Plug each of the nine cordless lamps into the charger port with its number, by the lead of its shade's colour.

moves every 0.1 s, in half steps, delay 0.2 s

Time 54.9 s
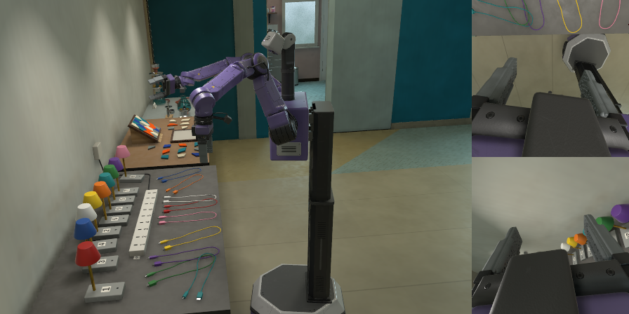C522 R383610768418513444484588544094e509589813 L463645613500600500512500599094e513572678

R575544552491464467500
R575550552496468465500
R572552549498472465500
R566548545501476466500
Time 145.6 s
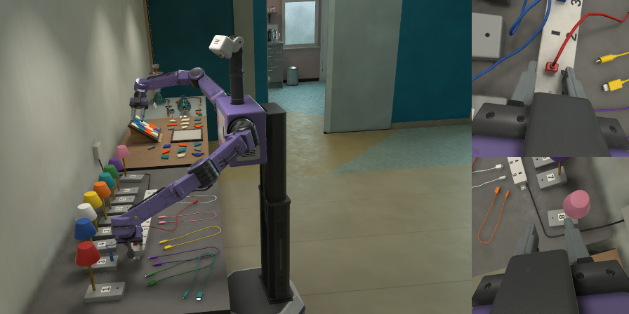C522 R352659801493577436400495505040e439607824 L386729602494576565600500509040e461651590

L508386444495486480500
L510386461494482470500
L509400489494476464500e508456493
L510418509493474460500
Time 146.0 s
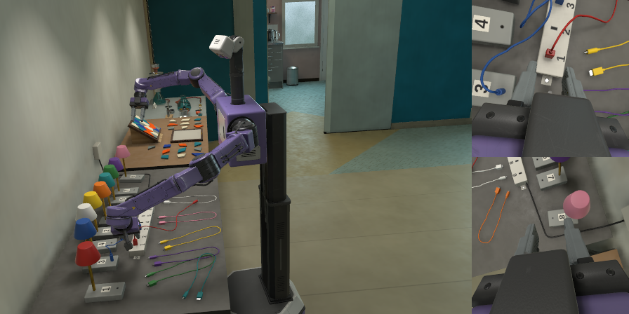C522 R353659801493577436400495505040e439607824 L387714593496577563599494514040e463645587

L509440531493472460500
L509452544490470459500
L509464552490470459500
L513468557491470461500
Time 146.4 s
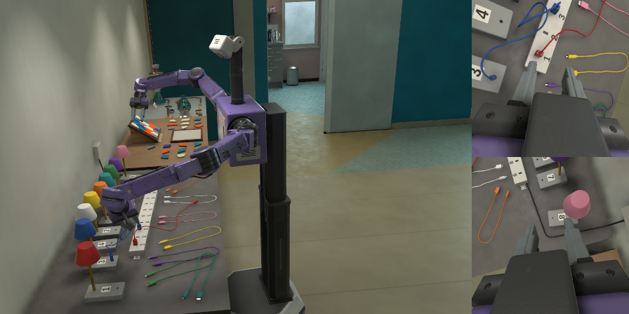C522 R352659801493577436400495505040e439607824 L389700594504580560592474529040e464638586

L515472561491470461500
L518474564491470461500
L520476565491470461500
L524478568491470461500
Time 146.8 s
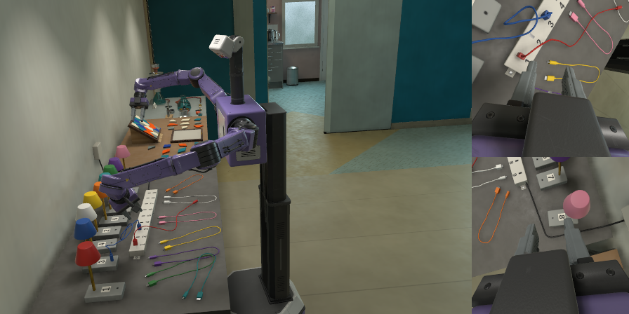C522 R352659801493577436400495505040e439607824 L391695603512582556578457546040e465632586

L529480570491470461500
L532482574491470461500
L536484579491470461500
L539486582491470461500e503480503
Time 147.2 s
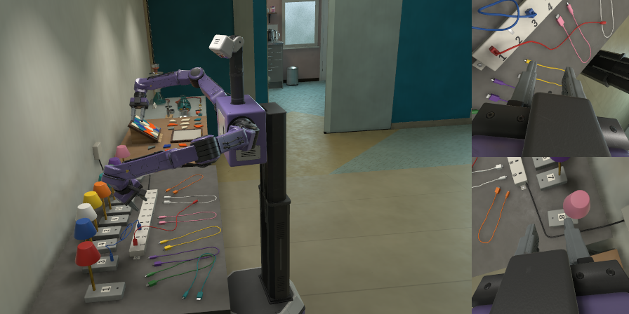C522 R352659801493577436400495505040e439607824 L395691615521581555557445561040e465627587

L543488589493470460500e501482504
L545490594493470460500e499484504
L548492602493470460500e498484505
L550496608491470461500
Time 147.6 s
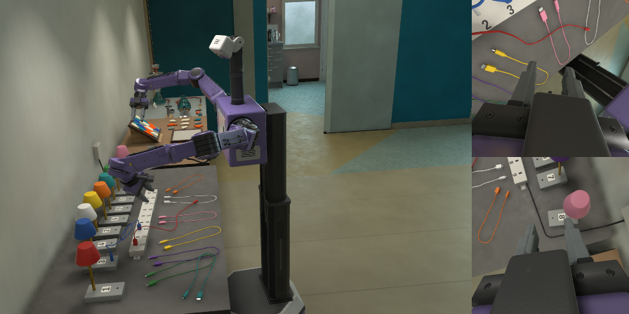C522 R352659801493577436400495505040e439607824 L401689628529579555532438572040e465624587

L555500614491470461500
L556504620491470461500
L557506622491468461500
L558508624489470462500
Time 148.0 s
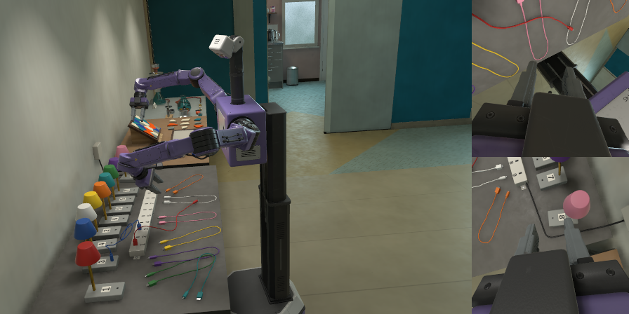C522 R352659801493577436400495505040e439607824 L410689646536574556506438578040e464621588

L555510623489468462500e469488526
L555514621489470462500e464492530
L551516616489468463500e461496533
L549520610489468463500e459496535
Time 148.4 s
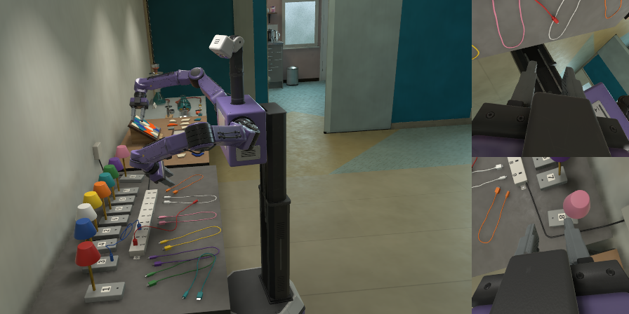C522 R352659801493577436400495505040e439607824 L419690667542569558478445581040e460617592

L544522601488468464500e458498538
L541526594488468464500
L537530582488468464500
L531536572486468465500
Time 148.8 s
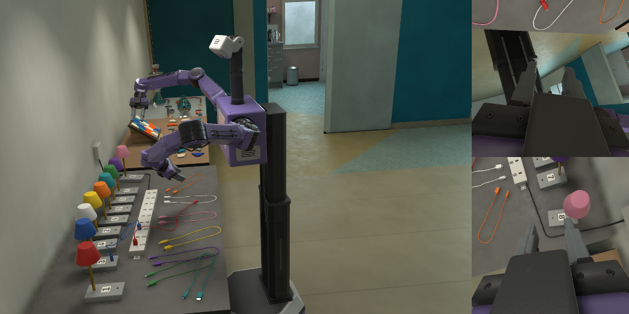C522 R352659801493577436400495505040e439607824 L427693685546564561454458578040e454616598

L527542559486466465500
L523550549484466467500
L522562539484466467500
L519578531484466467500
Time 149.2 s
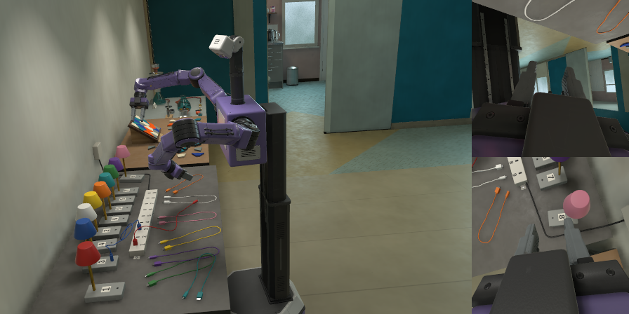C522 R352659801493577436400495505040e439607824 L433700697547560565431479569040e446618606

L514598521488472472500
L509608514490478478500
L504596505494486487500e478568516
L503572501e488554508
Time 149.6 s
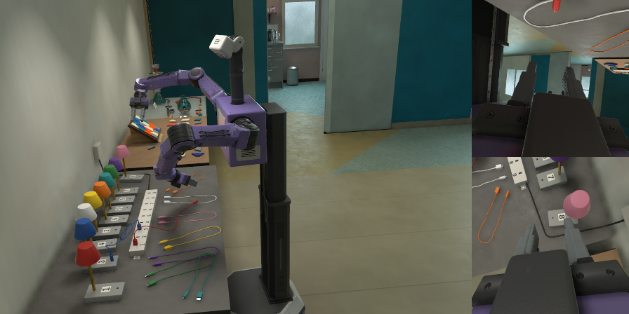C522 R353659801493577436400495505040e439607824 L435713702546557568419495558040e441623610

L500540500
hold
hold
hold
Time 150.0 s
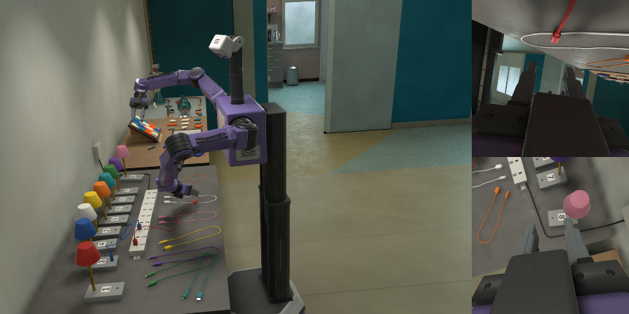C522 R352659801493577436400495505040e439606824 L436724702545556569416500555040e438633612

hold
L504520505500500500478
L508540510
L508554512502500499500
L506554511502502499500
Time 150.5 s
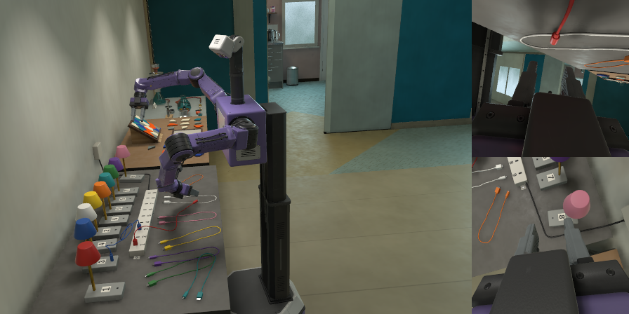C522 R352659801493577436400495505040e439606824 L436725702545557569416500555025e438634612

L502544506
L501532504
L500520500
hold
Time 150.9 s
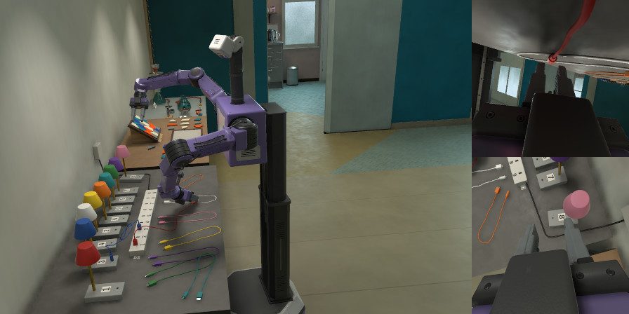C522 R352659801493577436400495505040e439606824 L437734704546556569417500555018e436642615

hold
hold
L500502500500500500482
hold
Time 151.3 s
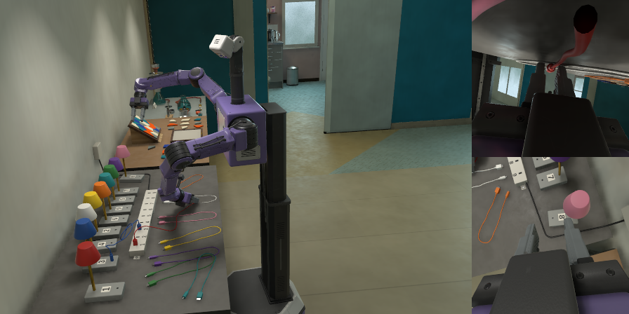C522 R353659801493577436400495505040e439606824 L437736704546556569417500555018e436643616

hold
hold
L502492499
L501476497
L501454496
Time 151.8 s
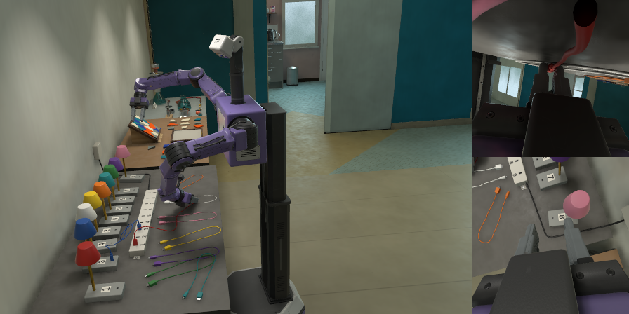C522 R353659801493577436400495505040e439606824 L437736704546556569417500555011e436643616

L497430491
L497418484500502500500
L495420480
L496438482
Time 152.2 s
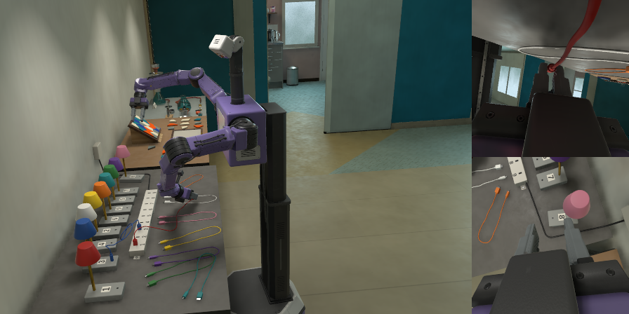C522 R352659801493577436400495505040e439607824 L436728703546556569417500555011e437638614

L498464488500502500500
hold
hold
hold
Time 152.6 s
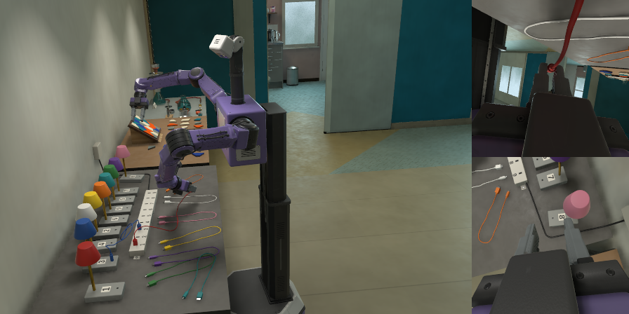C522 R352659801493577436400495505040e439606824 L436718701546556568417500556011e440628611

L496476489500502500500e511484488
L493450473498504501500e522464478
L487420450496506501500
L483406432496508501500
L477402415493510505500
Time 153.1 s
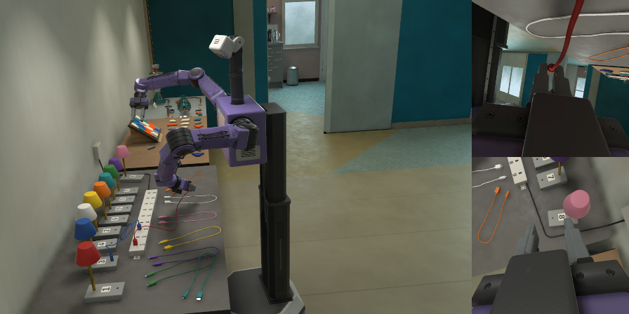C522 R352659801493577436400495505040e439607824 L435715699547557568418500557011e441626609

L473406404491512505500
L467418393486512509500
L464430385483510512500e562442470
L459446377478510516500e557450476
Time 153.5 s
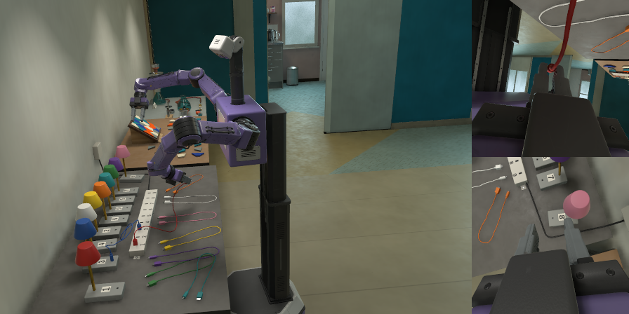C522 R352659801493577436400495505040e439607824 L431698684548561563421500561011e452611602

L457458371472508518500e554456479
L455472363467508522500
L454480361465506523500
L453490358464506525500
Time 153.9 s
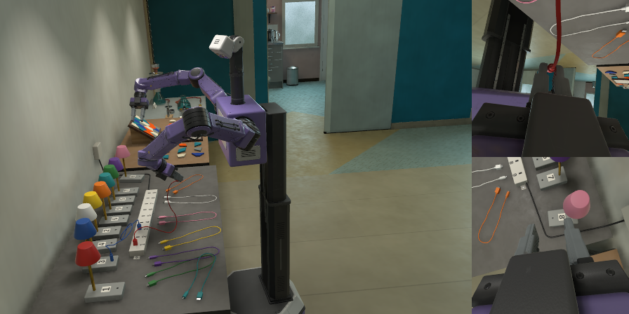C522 R352659801493577436400495505040e439607824 L426690667546570554424500565011e459605599

L453496358462504526500e539476491
L454500355461504528500
L456502354461502528500
R500498500 L459504351461502528500
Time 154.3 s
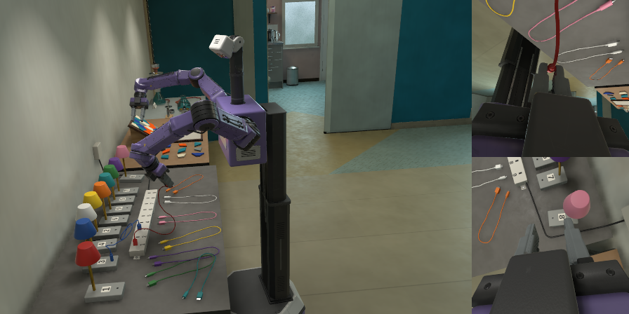C522 R352659801493577436400495505040e439607824 L418687644537585538425502567011e466600597

L459506351461502528500e533494486
L459508351461500528500e531500485
L461508351461500528500e528504484
L461510351461498528500e525504487
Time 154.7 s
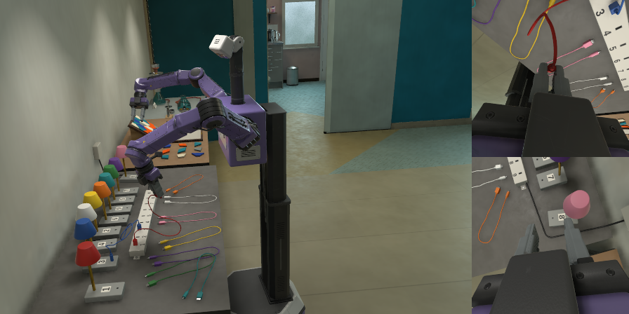C522 R352659801493577436400495505040e439607824 L411688621522596519426504567011e472597595

L461510351459496529500e523506486
L462512352460494531500
L460514353460494531500
L460518353460492531500e503512490
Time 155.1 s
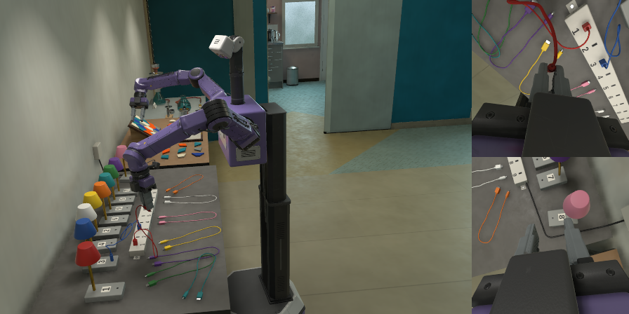C522 R352659801493577436400495505040e439607824 L405689597507600498424506565011e477598593

L458522354462490530500e493518492
L457532356462486530500e481524494
L457542363464484530500e465528497
L455558372467482528500e450536502
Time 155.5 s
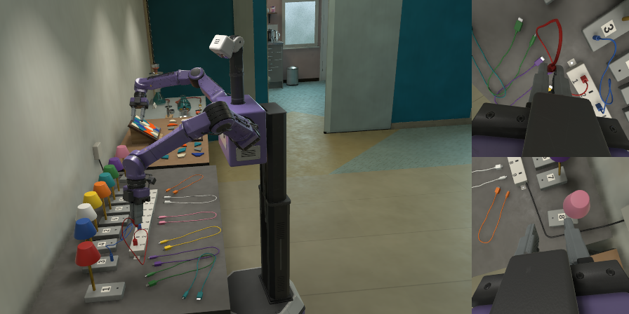C522 R352659801493577436400495505040e439607824 L397693570489596474419507559011e477602590

L456572386471482527500e437546507
L460592404476482523500e427560510
L466608425481486519500e424572514
L476616449488490513500e429578514
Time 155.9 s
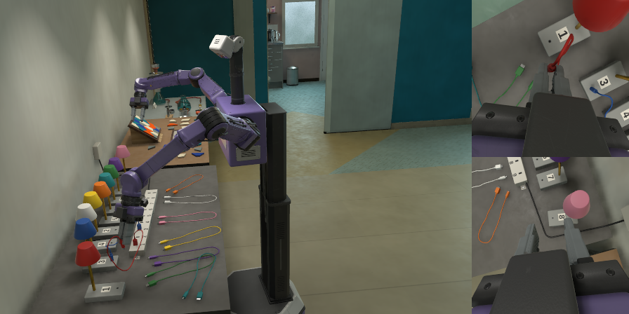C522 R352659801493577436400495505040e439607824 L391700552480589458413504550011e471606591

L485614469493494509500e437580513
L491590486
L496566495
L498536501
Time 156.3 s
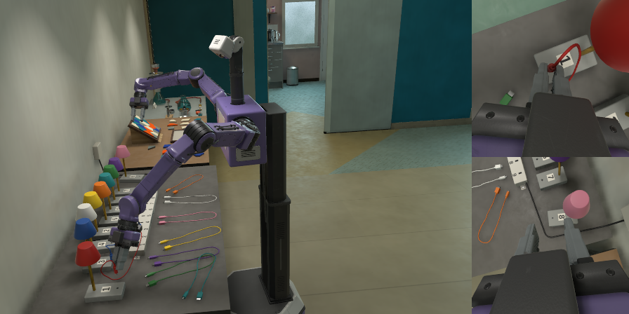C522 R352659801493577436400495505040e439607824 L386718541476583449410501543011e459618593

hold
L500504500
hold
hold
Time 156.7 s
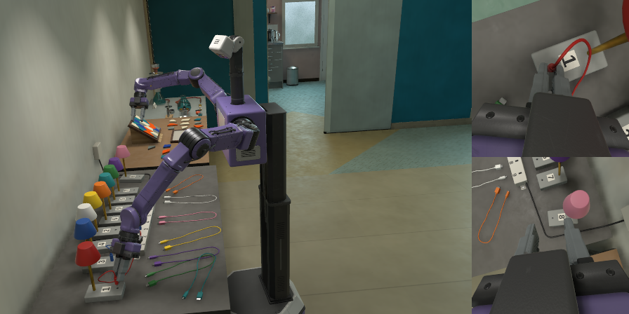C522 R352659801493577436400495505040e439607824 L386727541476582449410500543011e455624594

L502504499
L501506497
L501508497
L501510497
L500514500
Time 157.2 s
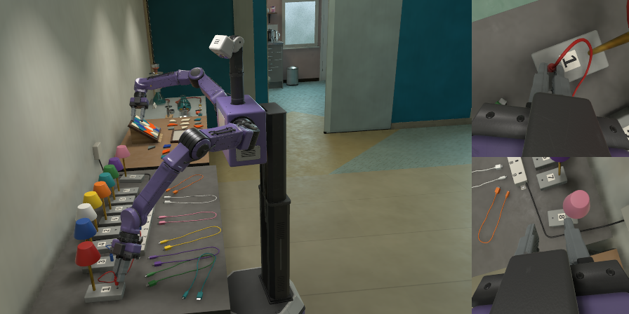C522 R352659801493577436400495505040e439607824 L386727540476582449410500543011e455625594

L501518502
L501520502
L500524500
L502528499
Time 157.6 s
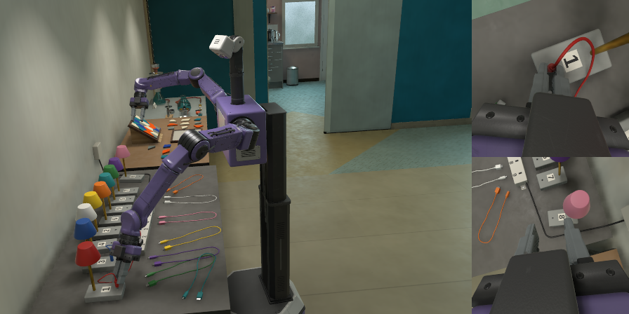C522 R353659801493577436400495505040e439607824 L386730540475582448410500543011e454626595

L502532499
hold
hold
hold
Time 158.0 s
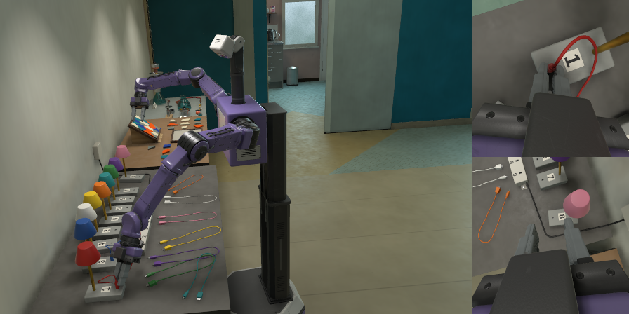C522 R353659801493576436400495505040e439607824 L386731540475581447410500543011e453628595

hold
L502514499
L502506499503500497530
L502504499
hold
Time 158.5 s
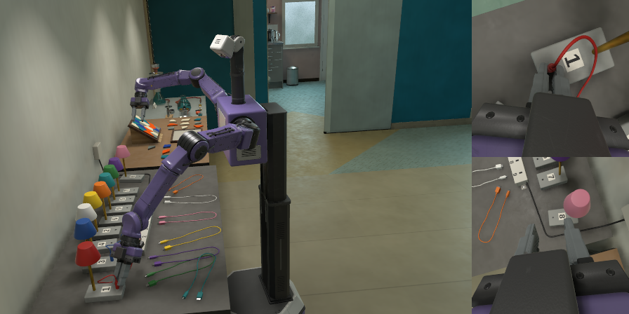C522 R353659802493576436400495505040e439607824 L386731540475581447410500543011e453628595

L500500500502500499500
L501496502
L504480511e511480494
L511460526
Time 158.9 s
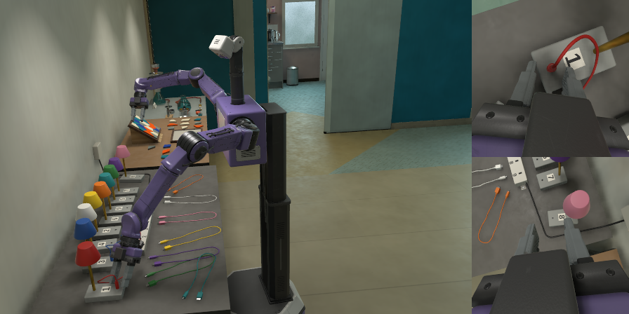C522 R352659801493577436400495505040e439607824 L386731540476582448410500543041e453627595

L518428545499502496500
L524406564497504492500
L522390577495510487500e537396515
L522388581493514481500e536402519
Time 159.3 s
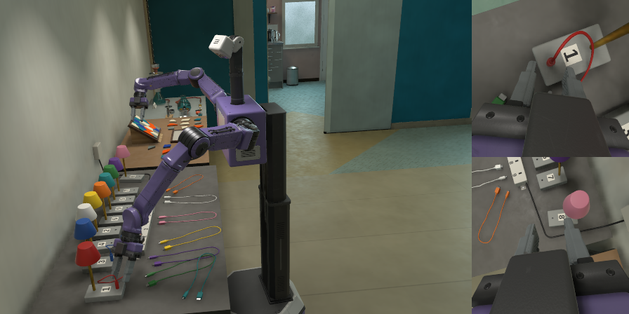C522 R352659801493577436400495505040e439607824 L387726544476582448410501543041e455621595

L514392582492520471500e530416526
L509402580490524465500e517428532
L503416575491528461500e507446533
L499430570491530461500
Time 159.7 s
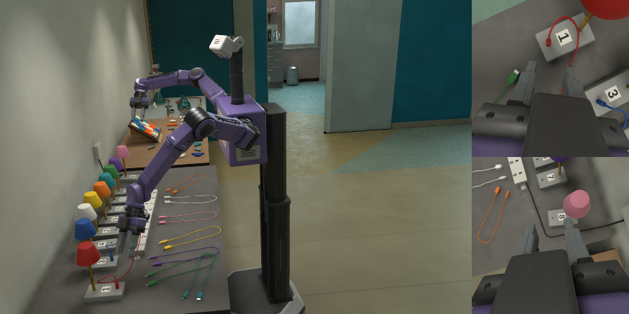C522 R352659801493577436400495505040e439607824 L391708556479582447414510549041e461605598

L495442565491530461500
L494450561491530461500
L493458560491532463500
L492462558493532462500
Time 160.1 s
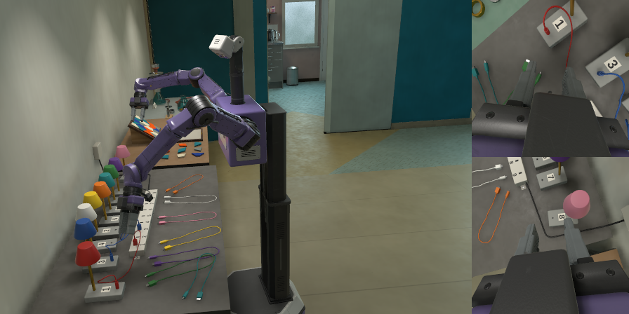C522 R352659801493577436400495505040e439607824 L391696568488583445427530561041e462596603

L494466555494534464500e487490524
L494468557494534464500e486492522
L496472556495534466500e488492521
L497474558493534467500e488490525
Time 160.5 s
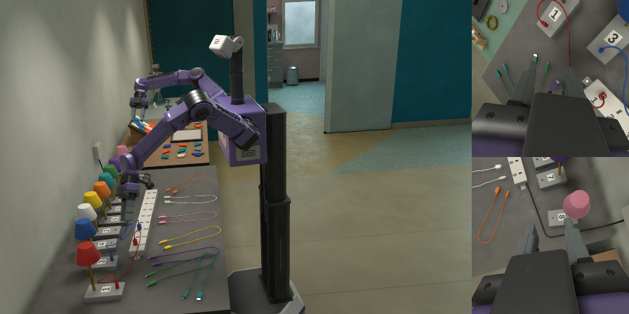C522 R352659801493577436400495505040e439607824 L390689578495582443447547571041e459593608

L499476559493536467500
L500478561493536468500
L501480563495536468500
L501482563495538468500
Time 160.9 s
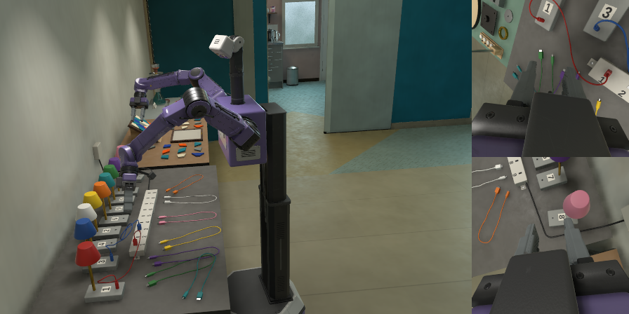C522 R352659801493577436400495505040e439607824 L389684589500580440476558578041e457591613

L501484565495538468500e491492522
L503486564496538470500e492494520
L504488566496538472500e492494520
L505490568495540472500e491494522
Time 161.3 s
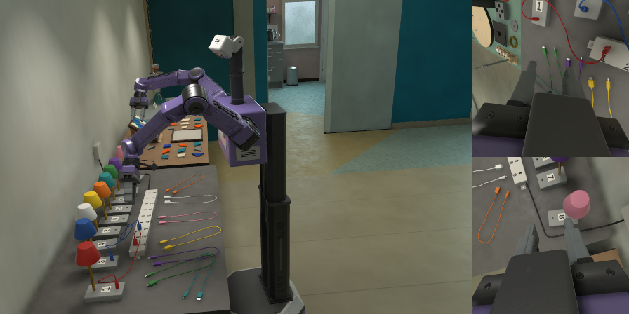C522 R352659801493577436400495505040e439607824 L389681598501578438501562578041e456590617

L505490568495540472500
L505492570495540472500
L506494572496540472500
L504494573497540473500
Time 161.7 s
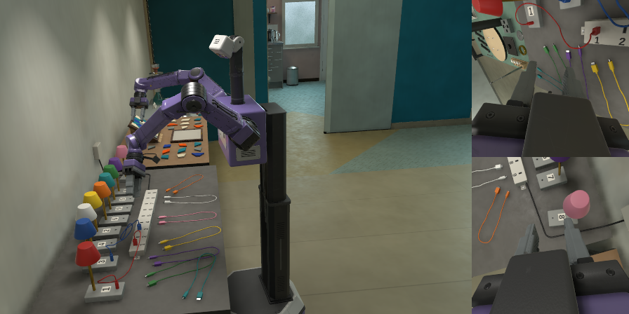C522 R352659801493577436400495505040e439607824 L390679609499576435528562573041e455589620

L504496573497542473500e491498522
L505496570496540476500e489500518
L504498549496528482500e492502513
L503500527
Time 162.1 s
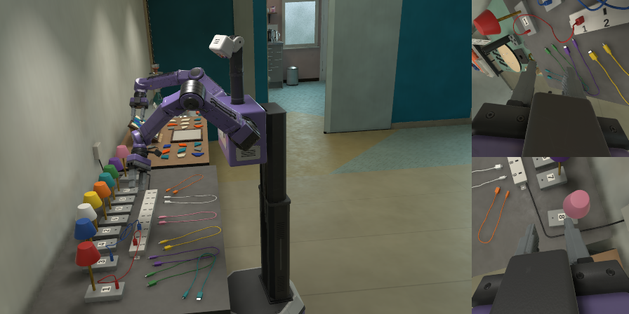C522 R352659801493577436400495505040e439607824 L391678621496575434553557562041e453588625

L501500508
hold
hold
hold
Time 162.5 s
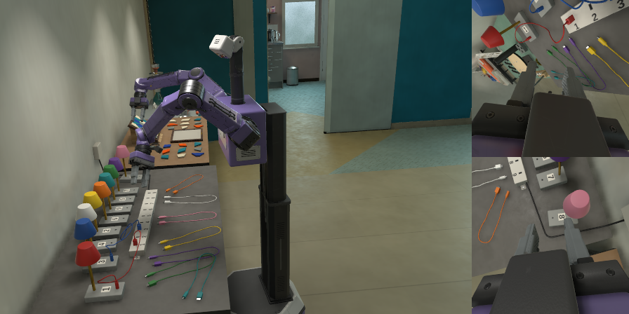C522 R352659801493577436400495505040e439607824 L391678627493574434565554554041e452588627

L502500525499514492500
L504500547499528484500
L507502569497540478500
L507502574496542476500e488504521
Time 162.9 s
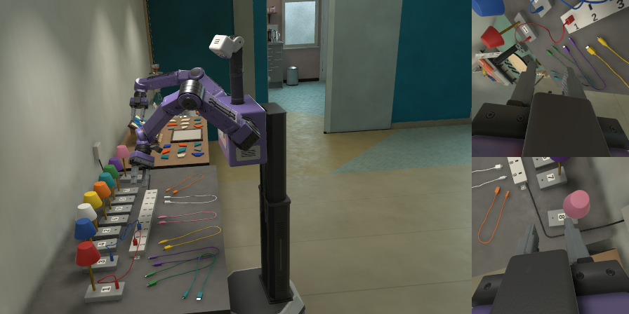C522 R352659801493577436400495505040e439607824 L391678628493575434566553553041e452588627

L507504576496542476500e486506522
L507504576496542476500e484508520
L507508574497544478500e484508522
L508508573497544478500e484510520
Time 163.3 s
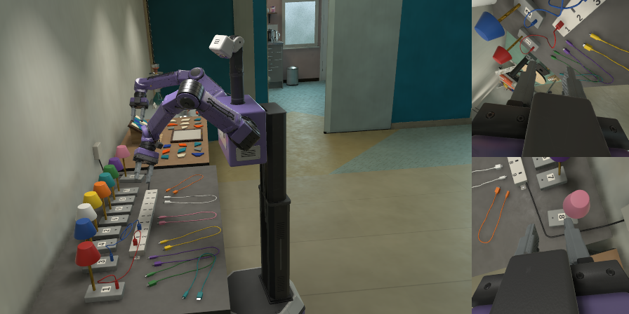C522 R352659801493577436400495505040e439607824 L392678640488574434582545535041e450588631

L508510573495544479500e486510520
L508510571495544479500
L508512571495544480500
L507512569495546480500
